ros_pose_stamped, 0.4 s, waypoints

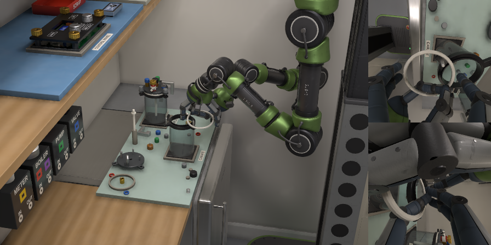R 446 80 190, 82 52 -24, 26 4 97, 0, tips 0 -5 145, 12 4 146, -12 4 146. L 419 102 172, 1 -22 -97, 100 0 2, 108, tips 0 63 145, 12 -62 147, -12 -62 147. Base. Camera 124 1795 1117, 18 -85 -49, -98 -21 0
right_pose: {position: {x: 0.4458, y: 0.0800, z: 0.1898}, orientation: {x: 0.416, y: 0.669, z: 0.553, w: 0.270}}
right_gripper: {position: 0.0000}
right_thumb: {thumb_x: 0.0000, thumb_y: -0.0048, thumb_z: 0.1447}
right_index: {index_x: 0.0115, index_y: 0.0045, index_z: 0.1459}
right_middle: {middle_x: -0.0115, middle_y: 0.0041, middle_z: 0.1461}
left_pose: {position: {x: 0.4191, y: 0.1024, z: 0.1723}, orientation: {x: 0.705, y: 0.701, z: -0.075, w: 0.085}}
left_gripper: {position: 0.1080}
left_thumb: {thumb_x: 0.0000, thumb_y: 0.0633, thumb_z: 0.1455}
left_index: {index_x: 0.0115, index_y: -0.0622, index_z: 0.1468}
left_middle: {middle_x: -0.0115, middle_y: -0.0616, middle_z: 0.1466}
base: {forward: 0.0000, left: 0.0000, turn_left: 0.000}

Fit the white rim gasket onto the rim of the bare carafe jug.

right_pose: {position: {x: 0.4458, y: 0.0802, z: 0.1897}, orientation: {x: 0.416, y: 0.669, z: 0.553, w: 0.270}}
right_thumb: {thumb_x: 0.0000, thumb_y: -0.0045, thumb_z: 0.1450}
right_index: {index_x: 0.0115, index_y: 0.0027, index_z: 0.1450}
right_middle: {middle_x: -0.0115, middle_y: 0.0025, middle_z: 0.1455}
left_pose: {position: {x: 0.4190, y: 0.1024, z: 0.1724}, orientation: {x: 0.705, y: 0.701, z: -0.075, w: 0.085}}
left_gripper: {position: 0.0936}
left_thumb: {thumb_x: 0.0000, thumb_y: 0.0552, thumb_z: 0.1454}
left_index: {index_x: 0.0115, index_y: -0.0554, index_z: 0.1468}
left_middle: {middle_x: -0.0115, middle_y: -0.0538, middle_z: 0.1466}
base: {forward: 0.0000, left: -0.0001, turn_left: 0.000}
